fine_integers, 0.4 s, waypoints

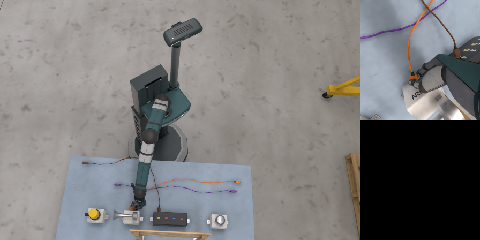R 483 -492 893, -5 -73 -69, 40 61 -68, 6, tips 28 34 123, 22 58 126, 6 53 123. Base. Camera 878 -536 3116, -31 27 -91, 56 83 5
48272,-49187,89275,6068,27153,-11857,638,2759,3425,12336,2237,5842,12616,632,5284,12279,0,0,0

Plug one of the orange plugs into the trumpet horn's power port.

48053,-49462,89363,6068,27154,-11857,0,2130,5918,11337,1987,3837,11712,562,4814,12032,-6,0,-1
